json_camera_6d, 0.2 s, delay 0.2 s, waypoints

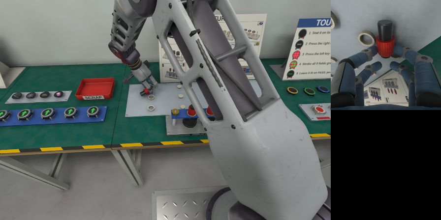R -72 -119 758, 36 49 79, -57 -56 60, 27, tips 18 -22 147, 18 22 147, -18 15 145, -18 -16 145. Base. Head -4 51. Camera 546, 0 -63 -78
{"arm": {"position": [-0.072, -0.119, 0.758], "rotation": [-0.741, 0.666, -0.080, -0.568, -0.559, 0.605], "gripper": 0.027, "thumb": [0.018, -0.022, 0.147], "index": [0.018, 0.022, 0.147], "middle": [-0.018, 0.015, 0.145], "ring": [-0.018, -0.016, 0.145]}, "base": [0.000, 0.000, 0.000], "head": [-0.066, 0.887]}

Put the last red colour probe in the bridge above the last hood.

{"arm": {"position": [-0.078, -0.124, 0.742], "rotation": [-0.815, 0.488, -0.312, -0.576, -0.622, 0.531], "gripper": 0.012, "thumb": [0.018, -0.019, 0.146], "index": [0.018, 0.017, 0.146], "middle": [-0.018, 0.017, 0.146], "ring": [-0.018, -0.017, 0.145]}, "base": [0.000, 0.000, 0.000], "head": [-0.066, 0.887]}
